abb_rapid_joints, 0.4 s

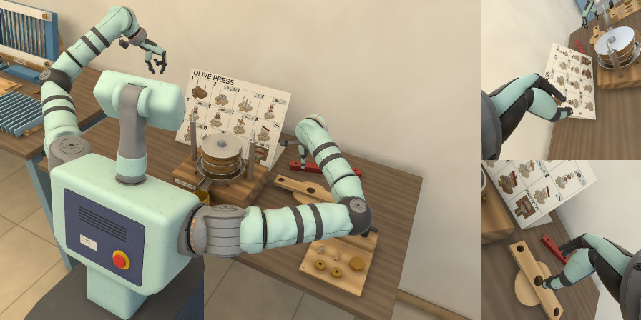R joints 76 74 -46 104 96 -85 53, 598 -258 941, 0 -8 -100, 95 31 -3, 62, tips 13 4 105, 19 81 107, 5 77 105. L joints 100 79 -49 77 144 -104 12, 579 302 1119, -1 0 -100, -65 76 1, 6, tips 13 -26 104, 13 -53 105, 6 -36 62. Torso joints 153. Base. Camera -395 -504 1720, 71 34 -62, 46 -88 5
T_ROB_R: MoveAbsJ [75.9,73.7,-45.6,103.7,96.0,-85.1,53.5], vmax, fine, tool0;
T_ROB_R: g_MoveTo 62.4;
T_ROB_R: Set_thumb [12.8,3.8,105.1];
T_ROB_R: Set_index [19.3,80.8,106.8];
T_ROB_R: Set_middle [5.1,76.7,105.3];
T_ROB_L: MoveAbsJ [99.9,78.8,-49.0,77.2,143.8,-104.2,12.2], vmax, fine, tool0;
T_ROB_L: g_MoveTo 6.4;
T_ROB_L: Set_thumb [13.2,-25.7,104.3];
T_ROB_L: Set_index [12.7,-53.0,105.3];
T_ROB_L: Set_middle [5.7,-36.4,62.4];
Set_torso [153.1];
Set_base [0.0,0.0,0.0];

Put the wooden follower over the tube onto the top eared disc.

T_ROB_R: MoveAbsJ [67.3,73.1,-47.1,101.5,82.3,-77.5,65.3], vmax, fine, tool0;
T_ROB_R: g_MoveTo 66.2;
T_ROB_R: Set_thumb [13.0,0.1,104.4];
T_ROB_R: Set_index [20.3,78.8,105.3];
T_ROB_R: Set_middle [5.0,78.9,105.2];
T_ROB_L: g_MoveTo 6.8;
T_ROB_L: Set_thumb [13.2,-25.6,104.3];
T_ROB_L: Set_index [12.6,-53.0,105.2];
T_ROB_L: Set_middle [5.6,-36.3,62.4];
